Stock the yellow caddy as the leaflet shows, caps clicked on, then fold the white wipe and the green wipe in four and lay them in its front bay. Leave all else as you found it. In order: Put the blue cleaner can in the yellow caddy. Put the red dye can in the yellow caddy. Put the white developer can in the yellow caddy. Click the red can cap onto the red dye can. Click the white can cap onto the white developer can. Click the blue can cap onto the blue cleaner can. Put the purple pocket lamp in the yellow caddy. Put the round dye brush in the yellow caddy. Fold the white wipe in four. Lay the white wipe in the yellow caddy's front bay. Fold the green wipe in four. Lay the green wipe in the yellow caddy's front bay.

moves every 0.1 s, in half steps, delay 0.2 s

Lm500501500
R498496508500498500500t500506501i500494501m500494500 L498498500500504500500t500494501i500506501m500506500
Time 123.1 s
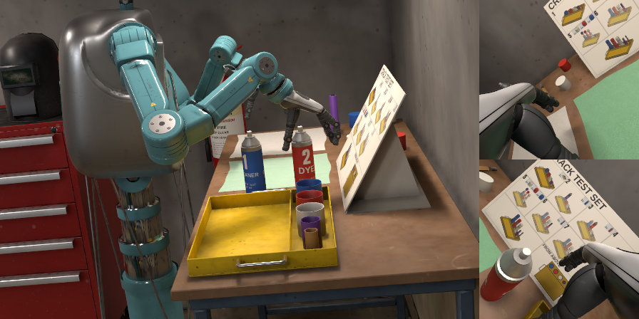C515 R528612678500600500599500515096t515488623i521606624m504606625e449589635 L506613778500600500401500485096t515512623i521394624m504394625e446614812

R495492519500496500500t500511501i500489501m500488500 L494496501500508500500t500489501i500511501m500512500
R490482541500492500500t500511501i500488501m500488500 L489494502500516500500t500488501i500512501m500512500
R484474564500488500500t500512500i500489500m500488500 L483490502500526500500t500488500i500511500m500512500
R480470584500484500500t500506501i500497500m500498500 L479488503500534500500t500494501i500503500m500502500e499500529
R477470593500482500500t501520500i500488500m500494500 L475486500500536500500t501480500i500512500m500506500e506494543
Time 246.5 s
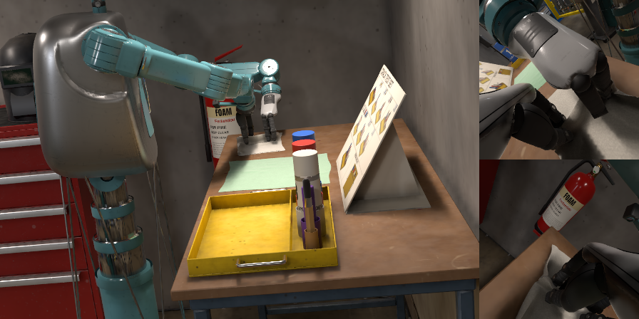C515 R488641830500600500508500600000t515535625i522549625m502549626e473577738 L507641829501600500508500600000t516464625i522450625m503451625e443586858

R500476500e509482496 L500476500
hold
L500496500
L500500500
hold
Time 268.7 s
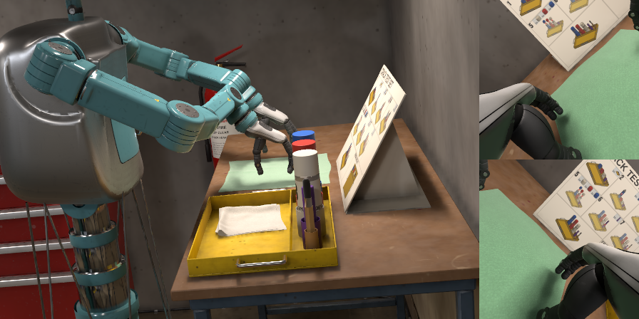C515 R507638719500600500600500492063t515508624i521585625m505585625e455588652 L511638774500600500400500509062t515491625i521415626m504415626e437577828

R500534500 L500534500
R500520500 L500520500
R500508500
L500506500
Rm499500500
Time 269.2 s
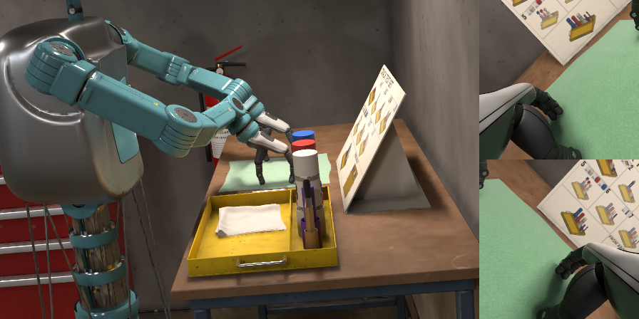C515 R507645719500600500600500491063t515508624i521585625m505585625e453590653 L512645774500600500400500508061t515491625i521415626m504415625e436580826

R500504500502500500500 Li500500499
hold
hold
Lm500498500
Rt501501500e504494499 Lt501500500i500500501
Rm500500501
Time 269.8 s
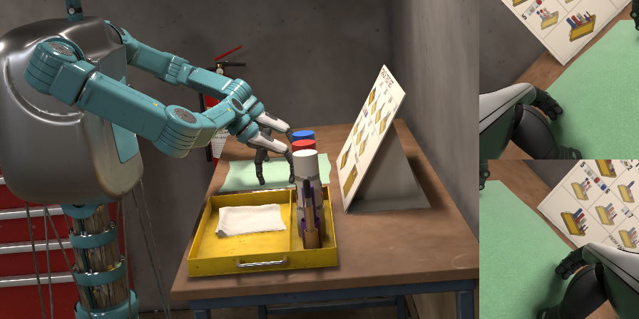C515 R507645719501600500600500491063t515508624i521585625m504585625e453590653 L512645774500600500400500508062t515492625i521415625m504415625e437580826

Rt500505500i500495500m500495500 L498504500t500495500i500506501m500504501
Re504494499 Li500504500
Rt500505500i500495500m500495500 Lm500505500
Rt500505500i500495500m500495500 Lt500496500i500504500m500505500
Rt500505500i500495500m500495500 Lt500496500i500505500m500505500
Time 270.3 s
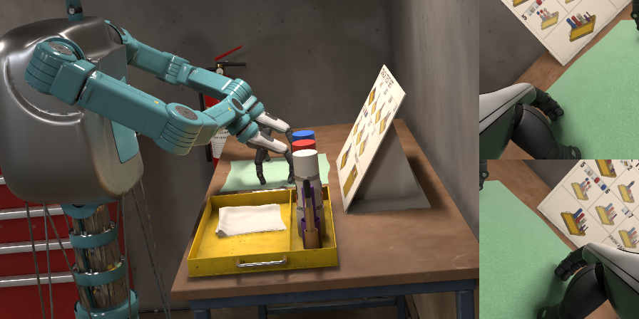C515 R507645719500600500600500491055t515511624i521581625m504581625e454589653 L512645774501600500400501508055t515488625i521419626m504418625e436580826

Ri500495500m500495500 Lt500496500i500505500m500505500
Rt500504500i500495500m500495500 Lt500496500i500505500m500505500
Rt500504500i500495500m500496500 Lt500496500i500506500m500505500
Rt500504500i500495500m500496500 Lt500496500i500506500m500505500
Rt500505500i500495500m500496500 Lt500495500i500506500m500505500
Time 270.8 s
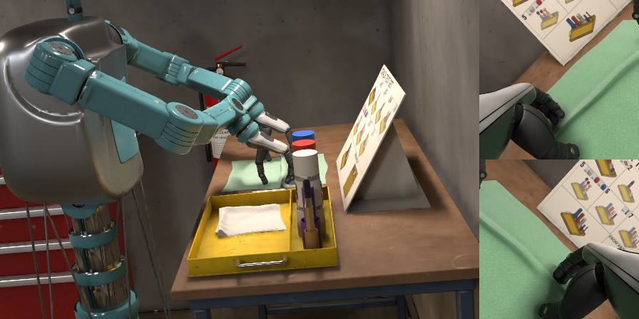C515 R507645719500600501600500491044t515516624i521575625m504574625e454589653 L512645774500600500400500508045t515484625i521424626m504425625e436580826

Ri500495500m500496500 Lt500495500i500507500m500505500
Rt500505500i500495500m500496500 Lt500495500i500507500m500505500
Rt500505500i500495500m500496500 Lt500495500i500507500m500505500
Rt500505500i500495500m500496500 Lt500494500i500507500m500505500
Rt500505500i500495500m500496500 Lt500494500i500507500m500505500
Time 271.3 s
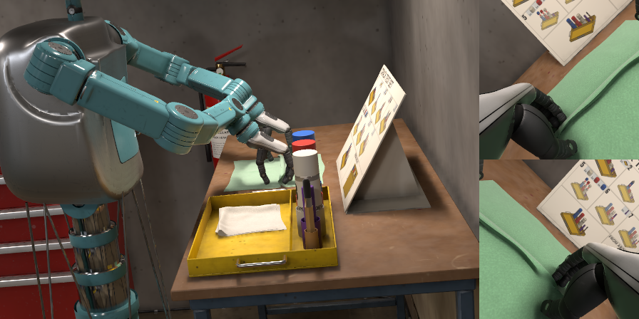C515 R507645719500600501600500491032t515521624i521568625m504568625e454589653 L512645774500600500400500508030t515478625i521433626m504433625e436580826

Rt500505500i500495500m500496500 Lt500494500i500507500m500505500
Rt500506500i500495500m500496500 Lt500494500i500508499m500505500
Rt500506500i500494500m500496501 Lt500494500i500508499m500505500
Rt500506500i500494500m500496501 Lt500494500i500507500m500505500
Rt500506500i500494500m500495500 Lt500493500i500505500m500505500
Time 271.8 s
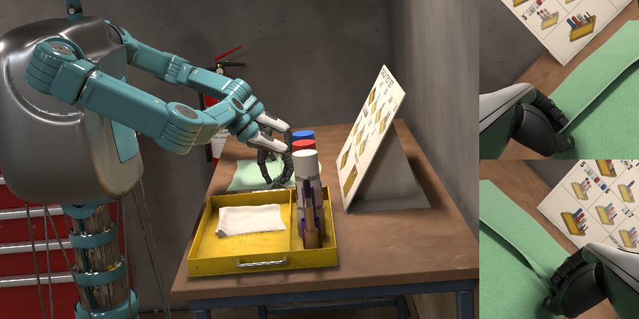C515 R507645719500600501600500491017t515528625i521559626m504561625e454589653 L512645773500600500400500508011t515470625i521445626m504442625e436579826

Rt500506500i500494500m500494500 Lt500493500i500506499m500505500
Rt500506500i500493500m500494500 Lt500492499m500505499
Rt500507500i500493499m500494500 Lt500495499m500506500
Rt500508499i500494498m500494499 Lt500497499m500505500
Rt500504499m500493499 Lt500494499i500501500m500501500
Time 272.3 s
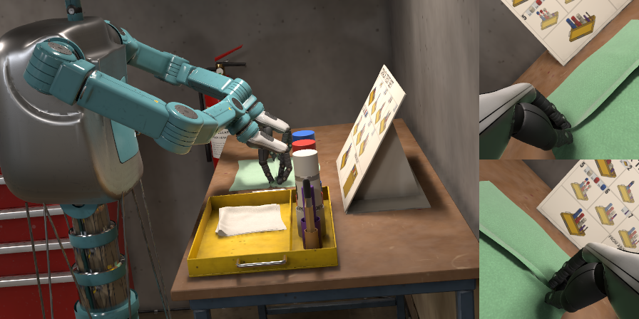C515 R507645719500600501600500491004t515534625i521552626m504554626e454589653 L512645773500600500400500508001t515465626i521451625m504448625e437579826

Rt501511497i499494498m500498499 Lt501484495i499507497m500502497
Rt502521493i498488495m501495497 Lt503474491i498514494m500505496
Rt503530488i497482492m501493495 Lt504468486i498518491m501509495
Rt503530487i497481491m501492495 Li498517492
hold
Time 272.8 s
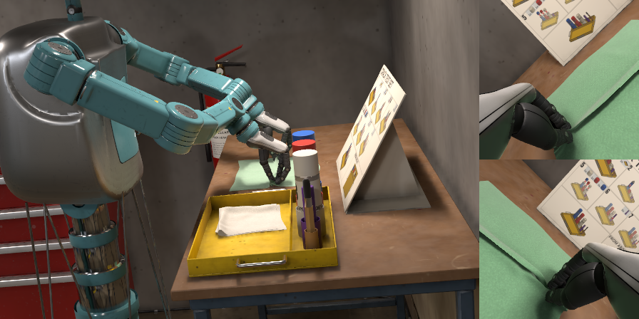C515 R507645719500600501600500491000t515536625i521549625m504549625e454589653 L512645773500600500400500508000t515464626i521452625m504450625e437579826

Rt503530487
L500506502m499508496
R502502499 L502502500
R502492499 L502494500
R504480501 L504480499
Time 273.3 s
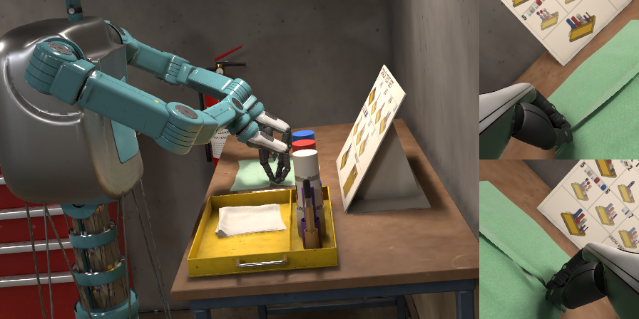C515 R507645719500600501600500491000t516537625i522548625m504548624e454589653 L512645773500600500400500508000t515464625i521451625m504451624e437579826

R505468503e518472500 L505466495
R507464504e522464501 L505464495
R507470504 L505472495
R503482503 L505480497
hold
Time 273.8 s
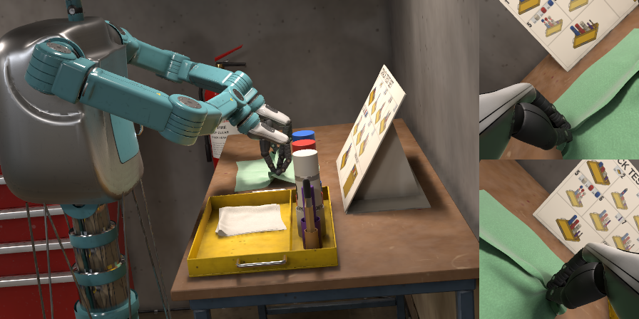C515 R508639719500600500600500491000t516538625i522549625m504548624e457584653 L513639773500600500400500508000t515463625i521451625m504453624e437578826

hold
hold
R506484499 L504486499
R513466499 L513466499
R521438499e523450497 L523438499
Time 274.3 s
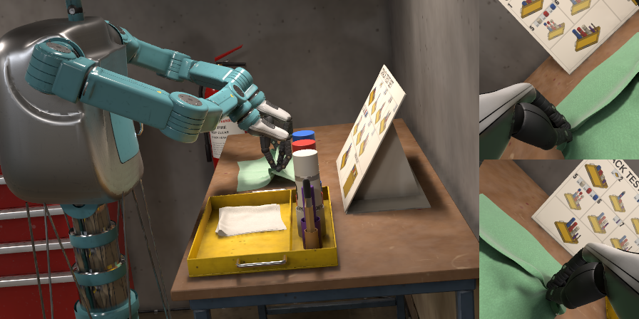C515 R509637720500600500600500491000t516538625i522549625m504548624e458583653 L513637772500600500400500508000t515463625i521451625m504453624e438577826

R530418497e530430497 L530418497
R538404495e531418499 L538404497
R544406496e523426506 L544406496
R559424496e517432514 L559424494
R571444495e510442525 L572444493
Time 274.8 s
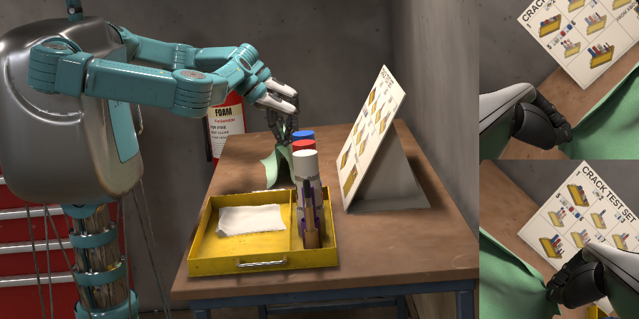C515 R516618719500600500600500491000t516538625i522549625m504548624e463570652 L521617772500600500400500508000t515463625i521451625m504453624e443572826

R565468493e505462524 L565468493
R544486496 L544488496
R504510499 L504510501
R470524503 L470524503500500498500
R448538504 L447536506
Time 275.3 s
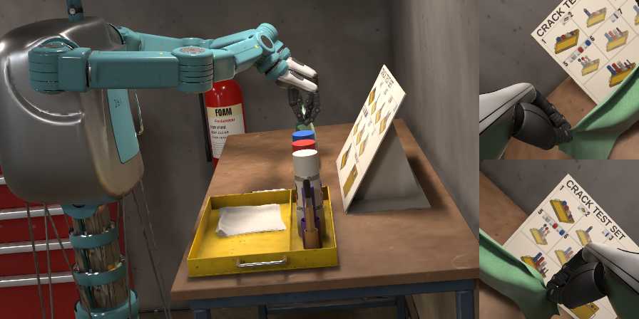C515 R530608718500600500600501491000t516538625i522549625m504548624e466558657 L535607770499600500400499508000t515463625i521451625m504453624e453569818

R439542506 L437542505
R435546507 L435546505
R435546505 L435546505e457500533
R435548505 L435546505
R437548505 L437548505
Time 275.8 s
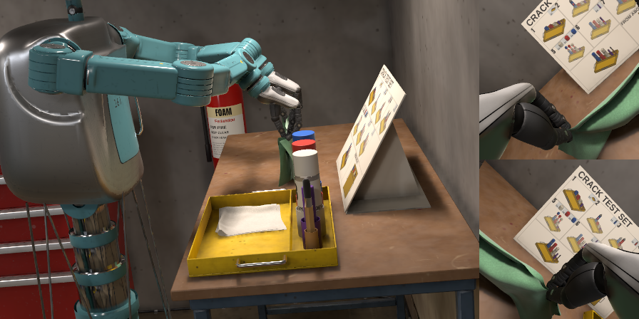C515 R514619719500600500600500491000t516538625i522549625m504548624e465566652 L519619772501600500400501508000t515463625i521451625m504453624e442571826

R437550505 L437552505
R439550506 L439552506
R439552504 L439552506
R441552504 L441550506
R441550504 L441548506
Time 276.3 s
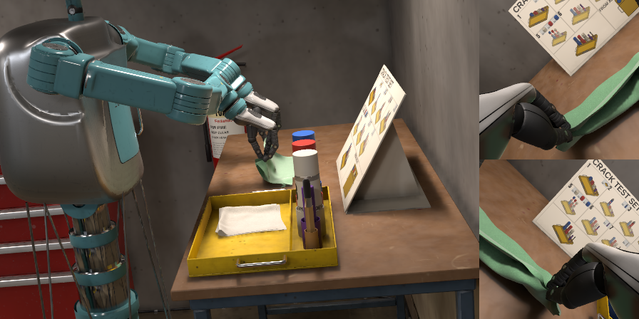C515 R499630721500600501600500491000t516538625i522549625m504548624e462573650 L504630773500600500400500508000t515463625i521451625m504453624e434572831

R441544506 L441546504
R443536507 L443538505
R447528506e490518508 L448528504
R456520504 L456518504
R467514502t503528488 L465514502t503470487m501505497
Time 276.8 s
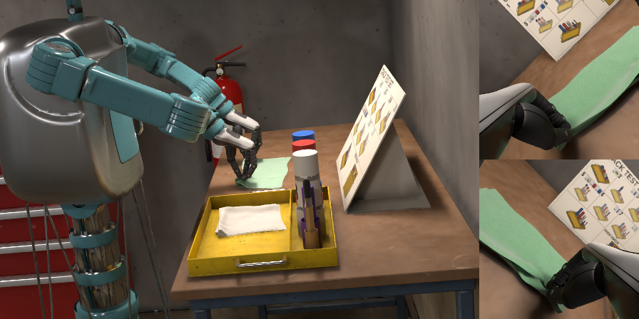C515 R484642722500600501600500491000t516538625i522549625m504548624e458583651 L489642774500600500400500508000t515463625i521451625m504453624e425572835

R482508500t502519492i498490496m500499499 L481508502t502479492i499510496m501499499
Rt500502497i499506500m500511501 Lt501497497i500494500m500488501
Rt500490499i499512500m500518501 L500500500t500509499i501483500m500485501
R500500500t500487500i498518500m500517501 Lt500513500i501483500m500483502
Rt500488501i499516500 Li500486500m500490501
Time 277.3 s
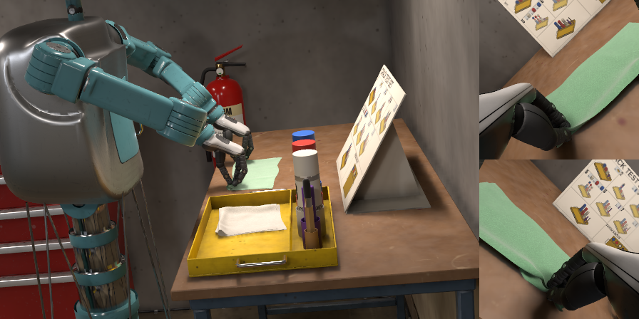C515 R478644722500600501600500491004t515537623i522554625m504558625e457585652 L483644775500600500400500508004t515463623i521445625m504442624e422571836

Rt500495500i499508500m500503500 Lt500505500i500495500
Rt500499500
Ri500499500 Li500501500
hold
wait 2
R496488501 L494488501
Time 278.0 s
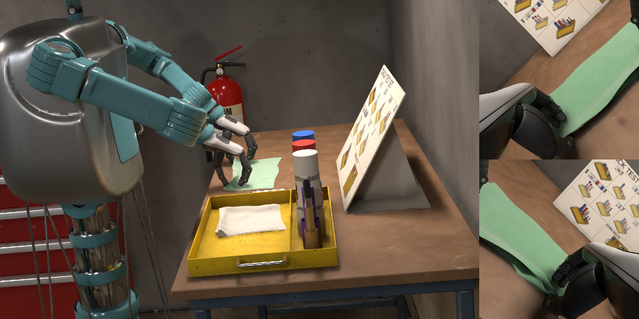C515 R478644722500600501600500491026t515526624i521567625m504567625e457585652 L483644775500600500400500508026t515474624i521433625m504433625e422571836

R494472501 L494472501
R504452499 L506452499
R518444500498498500500t500497500i500504500m500503500 L521442497500504500500t500503500i500497500m500497500
R523456506498490500500t500491500i500509500m500509500 L527454490500512500500t500509500i500491500m500491500
R516474512500480500500t500486500i500514500m500514500 L524474485500520500500t500514500i500486500m500486500
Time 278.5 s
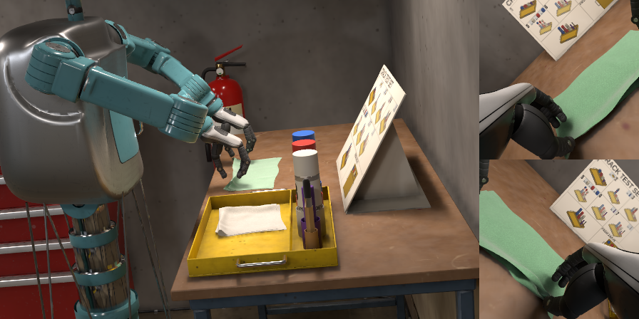C515 R479636722500600500600500492027t515525624i521568625m504568625e459582651 L484635775500600500400500509027t515474624i521432625m504432625e422568838

R506490518500470500500e511478490 L519492480500530500500
R499498522500464500500e510480492 L516500477500536500500
R498502524500462500500m500502500 L514504477500538500500
R498504524502460500500 L516502475500540500500i500499500
R498502524502460500500 L516502475500540500500
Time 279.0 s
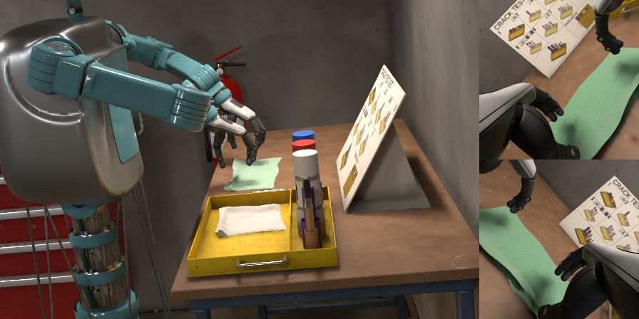C515 R481633727500600500598500518055t515512624i521582625m504582625e461577649 L489632770500600500406500535055t515488624i521419625m504418625e425568837

R496502524500460500500 L514502477500540500500
R498502524500460500500 L513502479498540500500e523496491
R499502522500462500500 L515502479498538500500
R499502522502462500500e507482496 L514502477500538500500
R497502522502460500500 L514504477500540500500
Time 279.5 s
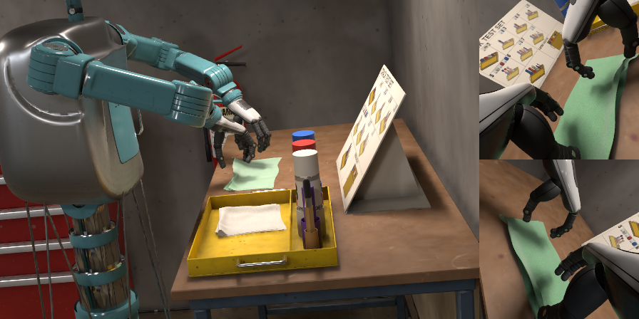C515 R480633733500600500587500549055t515512624i521582625m504582625e462575648 L492633764500600500423500563055t515489624i521418625m504418625e429568835

R499502522500460500500 L513504479500540500500
R499502522500460500500 L513502479500540500500
R498502524502462500500 L514502477500540500500
R496502524502462500500 L514502477500540500500
R496502524500460500500 L514502477500540500500
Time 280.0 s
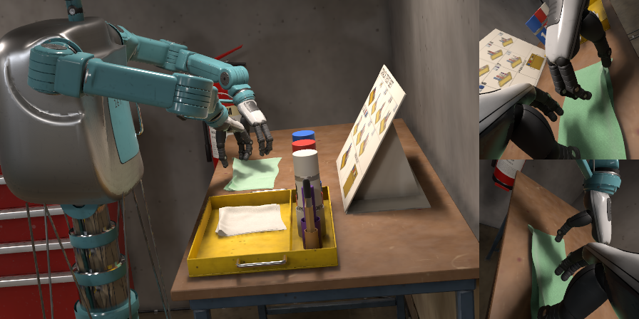C515 R480634739500600500564500577055t515512624i521582625m504582625e463570648 L496634758500600500450500586055t515489624i521418625m504418625e436570831

R499502522500460500500 L513504479500538500500
R498502524500460500500e500494518 L516504477500538498500
R498502524500462500500e493514519 L516502477500540498500
R498502524500462502500e491524520 L516502477500538500500
R497504522500464500500e490524522 L514502477500536500500
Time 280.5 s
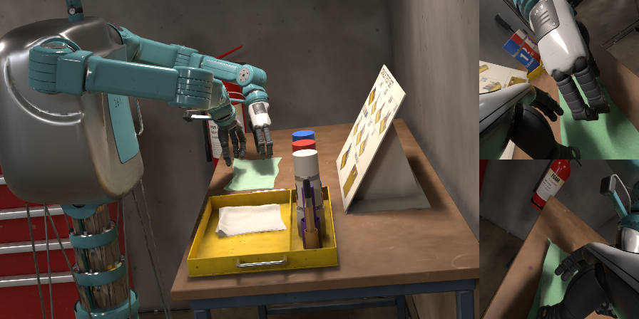C515 R479634746500600500530500595055t515512624i521582625m504582625e464568653 L500634751500600500487500599055t515489624i521418625m504418625e447574821

R498502518500472500500e491522518 L511502482500528500500
R499500512500482500500e493516513 L507500489500518500500
R499500506500490500500 L503500495
R500500502
hold
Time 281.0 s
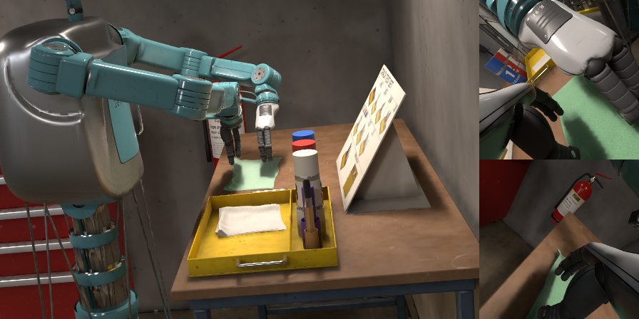C515 R478635750500600500509500600055t515512624i521582625m504582625e462573657 L502635747500600499508501600055t515489624i521418625m504418625e453576815

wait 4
R500500498
hold
hold
hold
R507510498 L498512500
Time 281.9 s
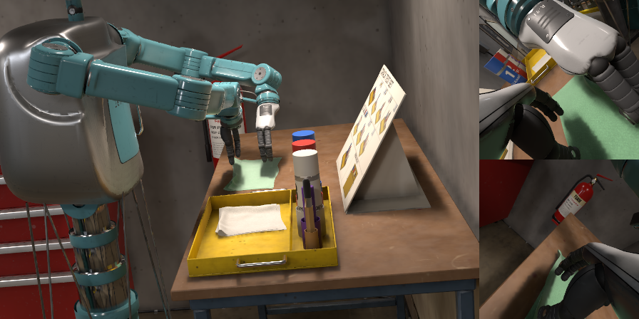C515 R479635749500600500509500600055t515512624i521582625m504582625e462573657 L502635747500600500508500600055t515489624i521418625m504418625e453576815

R512522495e492522500 L498524500
R516536494e485536503 L497536497502502500500
R518542494e484536506 L497540497
R511538497e484530508 L497538497
R504530499e486524505 L499530498
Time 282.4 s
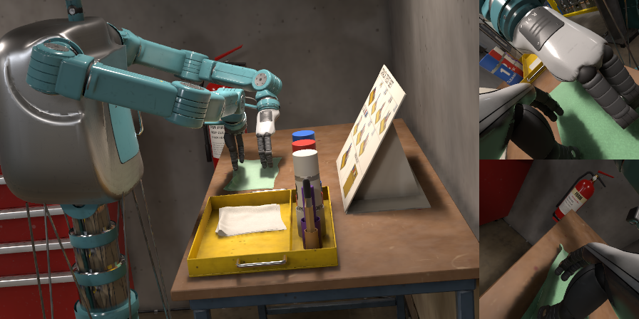C515 R482641748500600500509500600055t515512624i521582625m504582625e460579658 L502641747500600500509500600055t515489624i521418625m504418625e453578813

R500518500 L499516498
hold
L500504502
hold
Ri500501500 Lm500498501
Rm500501500
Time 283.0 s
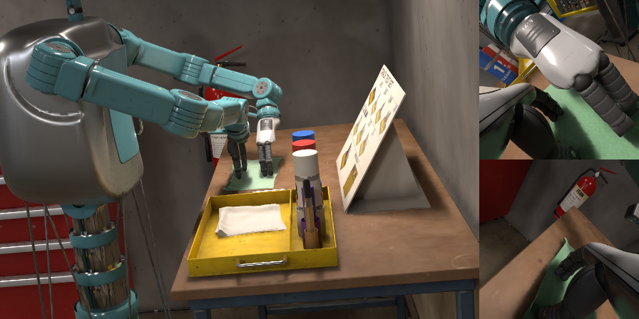C515 R482645748500600500509500600056t515511624i521582625m504582625e458582658 L502645746500600500509500600055t515489624i521418625m504418625e453580812

R500504500 Li500499500
Rt500506500i500495500m500496500 Lt500494500i500505500m500504500
Lm500505500
Ri500495500m500495500 Li500505500
Rt500504500i500495500m500496500 Lt500496500i500505500m500505500
Rt500504500i500495500m500496500 Lt500496500i500505500m500505500
Rt500504500i500495500m500496500 Li500505500
Rt500504500i500495500m500496500 Lt500497500i500505500m500504500
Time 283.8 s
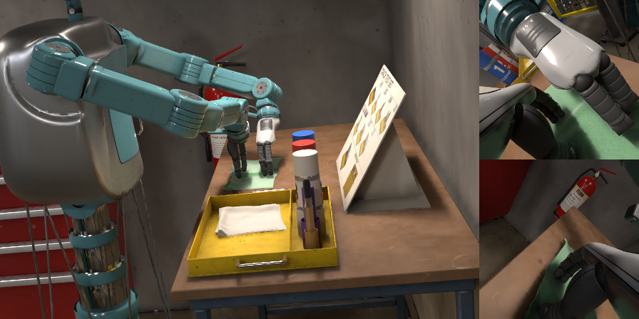C515 R482645748500600500509500600045t515516624i521576625m504576625e458582659 L502645746500600500509500600043t515482624i521424625m504424625e453580812

Rt500504500i500495500m500496500 Lt500497500i500505500m500504500
Rt500504500i500495500m500496500 Lt500497500i500506500m500504500
Rt500504500i500495500m500496500 Lt500496500i500506500m500504500
Rt500504500i500495500m500496500 Li500506500m500504500
Rt500505500i500495500m500496500 Lt500496500i500506499m500504500
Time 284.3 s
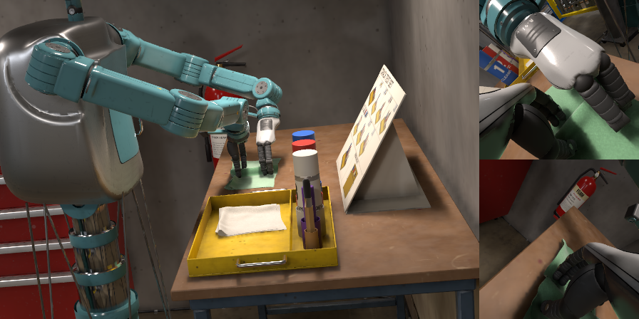C515 R482645748500600500509500600035t515520624i521570625m504570625e458582659 L502645746500600500509500600033t515478624i521430626m504430625e453580812

Rt500505500i500495500m500496500 Lt500496500i500506499m500504500
Rt500505500i501495500m500496500 Lt500496500i500505500m500504500
Rt500505500i501495500m500496500 Lt500496500m500504500
Rt500505500i500494500m500496500 Lt500496500i500504500m500504500
Rt500505500i500494500m500496500 Lt500495500i500505500m500504500
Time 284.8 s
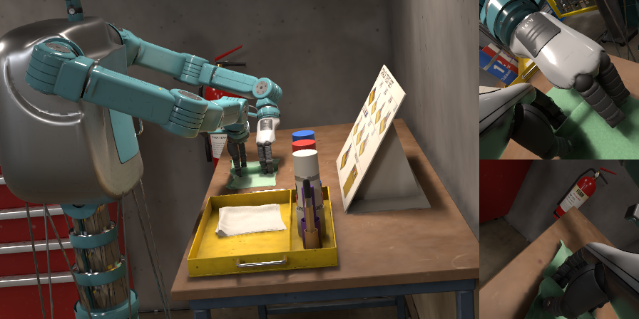C515 R482645748500600500509500600022t515526625i521563626m504563625e458582659 L502645746500600500509500600020t515473624i521439625m504437625e453580812

Rt500505500i500494500m500496501 Lt500495500i500505500m500504500
Rt500506500i500494500m500496501 Lt500495500i500505500m500504500
Rt500506500i500493500m500495500 Lt500495500i500505500m500504500
Rt500506499i500493499m500494499 Lt499495500i500505500m500504501
Rt500506499i500493498m500494499 Lt499495500i500506499m500504500
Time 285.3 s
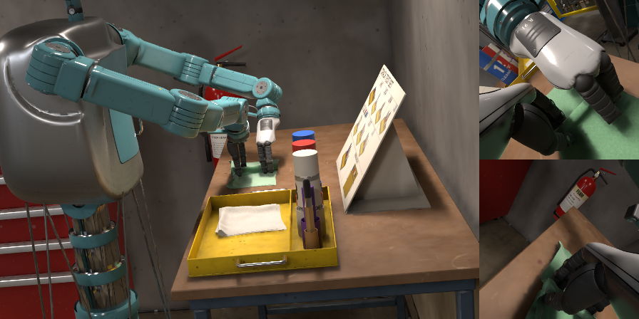C515 R482645749500600501509499600008t515533625i521555626m504557626e458582659 L502645746500600500509500600007t516467624i521446626m504443625e453580812

Rt500506500m500495500 Lt499495500i500506499m500505500
Rt500501500i499498500m500495500 Lt500493500m500505500
Rt500503499 Lt500498500m500505500
Rt501514495i499490496m500495497 Lt500491497i499506498m500503498
Rt503524491i498485493m500493495 Lt501480493i498512495m500506497
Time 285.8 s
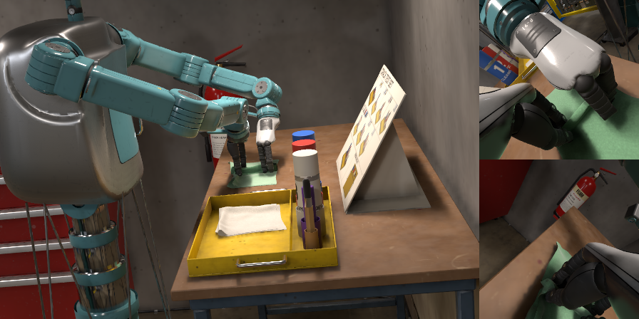C515 R482645748500600500509500600001t515535625i521552626m504551626e458582659 L502645746500600500509500600000t516464626i522450626m504449626e453580812

Rt504531487i498481491m501490494 Lt502470488i497518492m501509495
Lt503468486i497520490m501510495
Rm501490495
R500500498i499481491 L500500502
R500488498 L500488502
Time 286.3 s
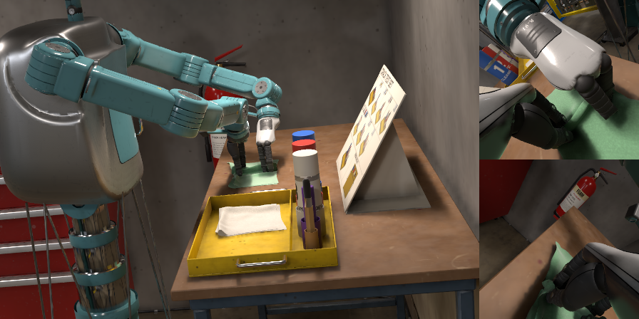C515 R482645748500600500509500600000t514536625i520550625m506551626e458582659 L502645746500600500509500600000t516464626i522450625m504450625e453580812

R500474498 L501474502
R500458500 L501458502
R500456500 L500456500
R500462500 L500462500
R498476500 L500476500
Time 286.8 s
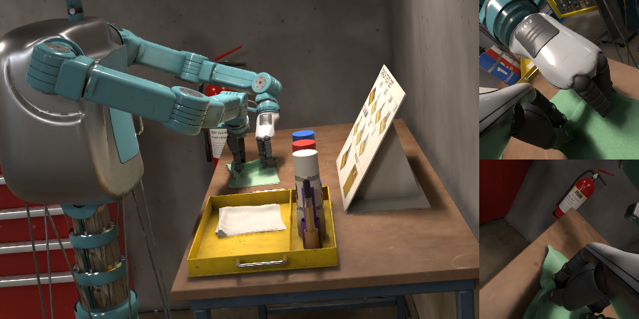C515 R482639748500600500509500600000t514536625i522550626m505551626e460578657 L502638747500600500509500600000t516464626i522450626m504450625e453577814

hold
R500498500
L500500500
hold
R500498500 L500496500
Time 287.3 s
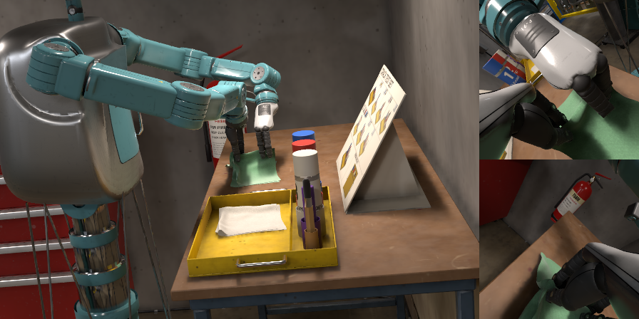C515 R482634748500600500509500600000t514536625i522550626m505551626e460577656 L501634747500600500509500600000t516464626i522450626m504450625e453576814

R500484500 L500484500
R500466500 L500466500
R500442500 L500442500e506470510
R500420500 L500420500
R498408500e516448492 L500408500
R495408495500498500500e517444488 L497408495500500500500
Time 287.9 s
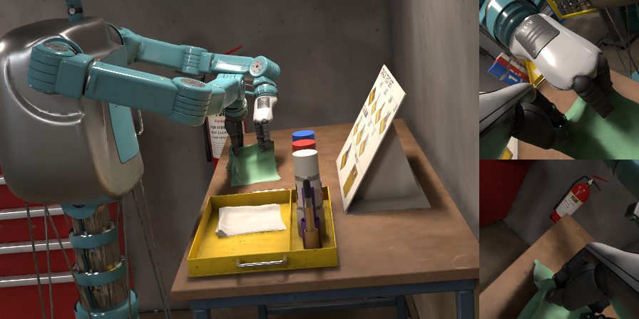C515 R482625748500600500509500600000t514536625i522550626m505551626e463571655 L502625747500600500509500600000t516464626i522450626m504450625e454570817

R482416471500492500500e517440465 L483416477500494500500
R466426444500484500500e513444437 L467426457500486500500
R455436423500478500500e505460419 L455438438500478500500
R449450415500476502500e498478417 L449450432500476502500
R459466432500480502500 L458466443500480502500
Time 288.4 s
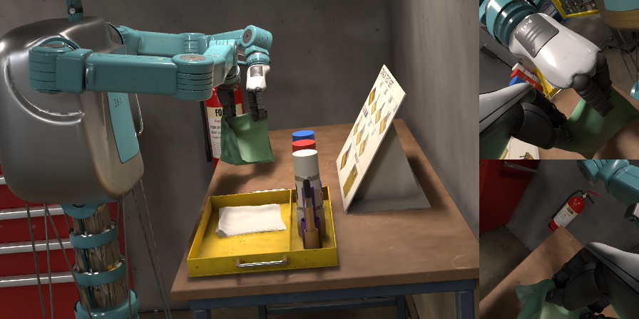C515 R477603740501600500501500600000t515536625i522550626m505552626e466558643 L497603740500600500502500600000t516464626i522450626m504450625e455562818

R474480455500486502500 L474478463500486500500
R487490478 L488490483
hold
R500500500498500501500
hold
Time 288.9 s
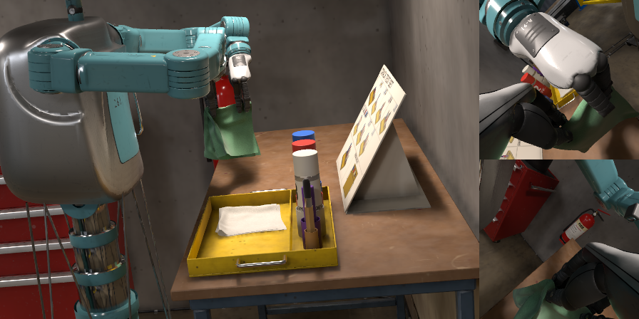C515 R470597728500600501489499599000t515536625i522550626m505552626e465556633 L489596730500600501489499599000t516464626i522450626m504450625e457560816

hold
hold
B501498499
B504491494
B508480486
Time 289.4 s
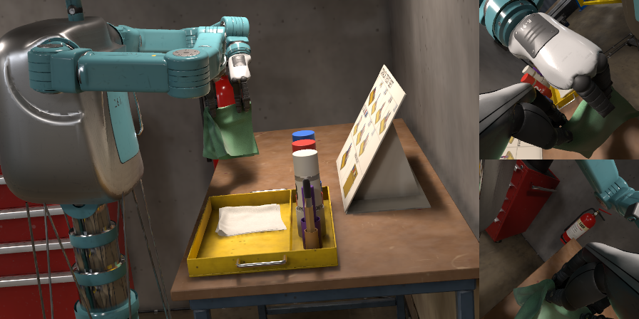C515 R470597728500600500489500599000t515536625i522550626m505552626e465556633 L489596730500600501489499599000t516464626i522450626m504450625e457560816

B513467478
B517457471
B519449465
B521444462
B521443461
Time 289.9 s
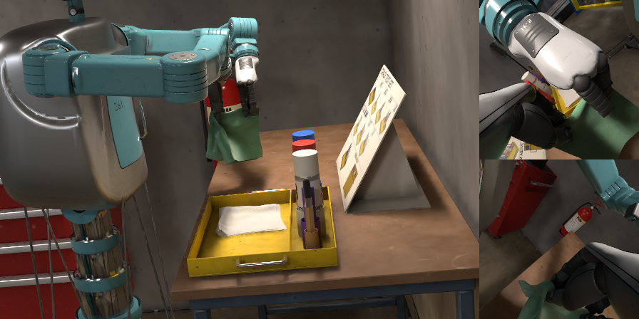C515 R476597704500600500496500600000t515536625i522550626m505552626e463556607 L495596705500600500496500600000t516464626i522450626m504450625e472561789

B521445463
B519449466
B516457471
B513467477
B509479485
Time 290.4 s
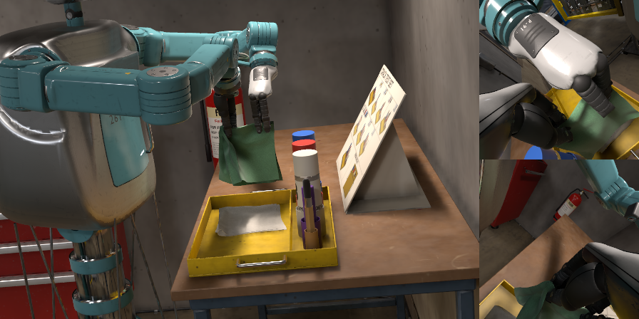C515 R482597663500600500509500600000t514536625i522550626m505552626e458556573 L501596662500600501509499600000t516464626i522450626m504450625e487560753

B504491493
hold
hold
hold
L500500498
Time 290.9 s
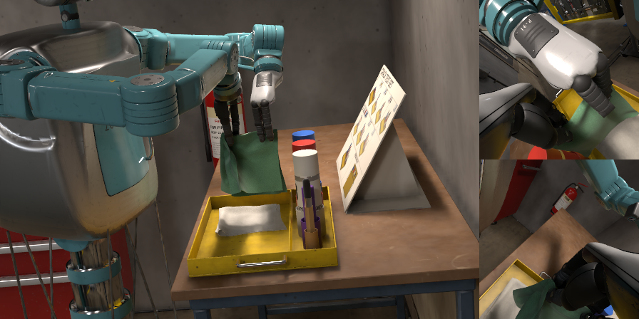C515 R483597649500600500514500599000t514536625i522550626m505552626e454556559 L502596646500600501514499599000t516464626i522450626m504450625e493560738

hold
hold
hold
hold
hold
